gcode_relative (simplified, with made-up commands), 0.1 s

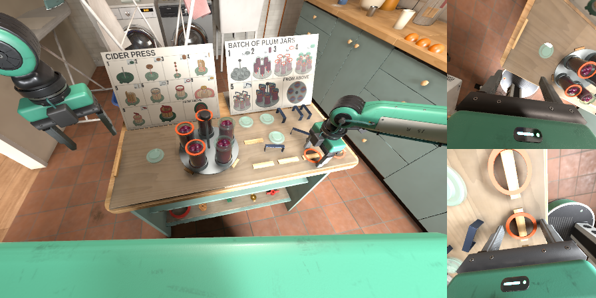R 481 -349 27, 1 1 -100, -98 -18 -1, 80. L 408 321 228, 0 0 -100, 50 -86 0, 82. Camera 128 -2 540, 60 -1 -80, -2 -100 0

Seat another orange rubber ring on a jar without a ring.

T1 G91 G1 X0.0 Y0.0 Z0.0 A0.0 B0.0 C0.0 S39.7
